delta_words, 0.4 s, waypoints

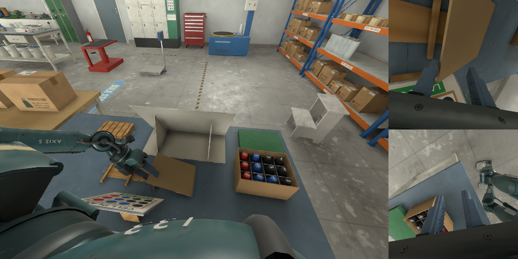R 440 262 59, 0 100 0, -39 0 -92, 27. L -164 494 281, 56 82 -8, 81 -57 -11, 45. Base. Head 23 43. Camera 586, 0 68 73, 100 0 0

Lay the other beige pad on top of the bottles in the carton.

R right 0 L right 45 up 59 near 6 tipaway 1 tipleft 4 B500500500
